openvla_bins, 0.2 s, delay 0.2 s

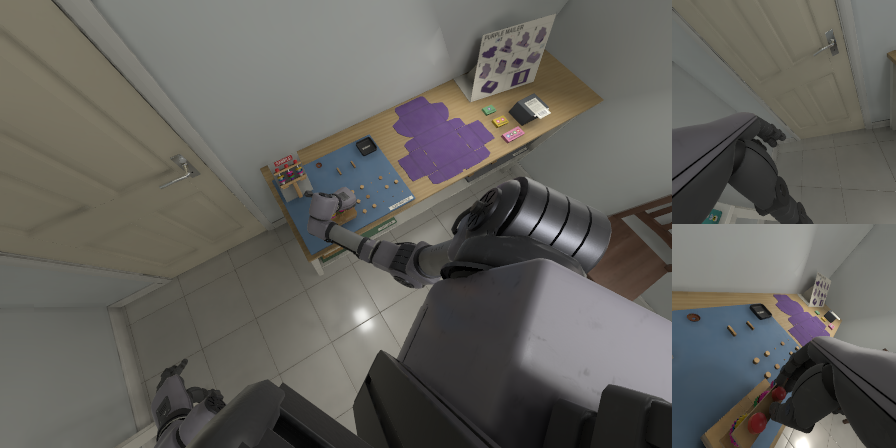R 20 -78 950, 0 32 95, 68 -70 23, 23, tips 15 28 124, 22 67 125, 5 65 125, -11 40 66, -27 38 59. L -346 392 603, 0 32 95, 86 49 -16, 96, tips 15 12 123, 26 -105 124, 5 -106 125, -16 -106 122, -40 -102 103. Base. Camera 1861, 0 -32 -95

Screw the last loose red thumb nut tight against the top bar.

128 127 128 128 128 128 43 128 134 128 128 125 128 128 122 127 128 128 128 128 128 128 128 128 128 128 128 128 255 128 128 128 128 128 128 128 128 128 128 128 128 128 128 128 128 128 128
